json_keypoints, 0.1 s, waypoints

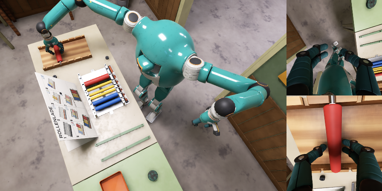R 434 -617 40, 0 0 -100, -91 40 0, 40, tips 0 -29 146, 12 28 147, -12 28 147. L 254 448 310, 1 0 -100, 76 -65 1, 32, tips 0 25 145, 12 -24 147, -12 -24 147. Base. Camera 655 359 1147, -34 -24 -91, -68 73 7
{"right": {"points": [434.1, -617.1, 160.0, 461.4, -629.2, 39.9, 406.4, -605.0, 40.0], "thumb": [0.0, -29.0, 145.8], "index": [11.5, 28.3, 146.9], "middle": [-11.5, 28.0, 146.9]}, "left": {"points": [253.4, 448.3, 430.3, 274.0, 431.0, 310.5, 234.7, 464.6, 310.0], "thumb": [0.0, 24.9, 145.3], "index": [11.5, -23.9, 146.9], "middle": [-11.5, -23.9, 146.9]}, "base": [0.0, 0.0, 0.000]}

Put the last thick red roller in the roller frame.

{"right": {"points": [434.0, -617.1, 160.1, 460.7, -628.8, 40.2, 407.6, -605.9, 40.1], "thumb": [0.0, -26.1, 145.8], "index": [11.5, 25.4, 146.9], "middle": [-11.5, 25.0, 146.9]}, "left": {"points": [253.7, 448.8, 430.2, 273.8, 431.8, 310.4, 235.2, 464.8, 310.0], "thumb": [0.0, 24.7, 145.5], "index": [11.5, -23.5, 147.0], "middle": [-11.5, -23.5, 147.0]}, "base": [-0.1, -0.5, 0.000]}
